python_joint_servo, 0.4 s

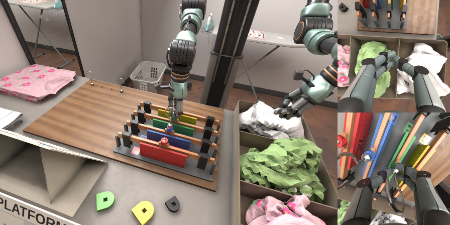R joints 42 -7 40 -6 -82 155, 618 -165 963, 0 -1 -100, -86 -51 0, 5, tips 0 -12 145, 12 11 147, -12 11 146. L joints 32 5 68 30 -100 3, 588 181 1046, 1 -42 -91, -100 0 0, 0, tips 0 6 144, 12 -3 146, -12 -3 146. Torso joints 937. Base. Camera 1127 -69 1397, -74 -18 -64, -29 96 6
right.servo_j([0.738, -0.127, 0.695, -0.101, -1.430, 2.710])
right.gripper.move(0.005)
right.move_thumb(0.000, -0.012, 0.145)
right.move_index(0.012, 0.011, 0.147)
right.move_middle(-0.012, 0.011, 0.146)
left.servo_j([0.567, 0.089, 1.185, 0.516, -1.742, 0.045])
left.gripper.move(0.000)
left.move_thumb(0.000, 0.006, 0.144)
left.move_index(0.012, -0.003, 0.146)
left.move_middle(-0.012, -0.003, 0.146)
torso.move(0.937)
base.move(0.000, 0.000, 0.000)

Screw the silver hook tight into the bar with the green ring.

right.servo_j([0.743, -0.121, 0.690, -0.089, -1.432, 2.917])
right.gripper.move(0.016)
right.move_thumb(0.000, -0.017, 0.146)
right.move_index(0.012, 0.017, 0.147)
right.move_middle(-0.012, 0.017, 0.146)
left.move_thumb(0.000, 0.005, 0.144)
left.move_index(0.012, -0.002, 0.146)
left.move_middle(-0.012, -0.002, 0.146)
